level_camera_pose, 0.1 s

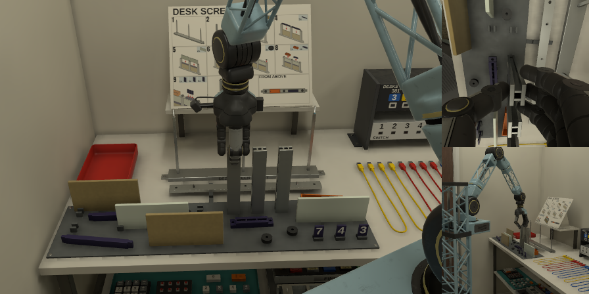R 27 566 918, -1 100 9, -3 -9 100, 18, tips 0 -20 176, 30 15 177, 0 21 179, -30 14 177. Base. Camera 761, -1 52 86, 100 1 0
R507642479499600509497491600018t500500500i500500500m500500500r500500500 B500500500

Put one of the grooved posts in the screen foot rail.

R507642479499600509497491600002t500520491i500492497m500485495r500492497
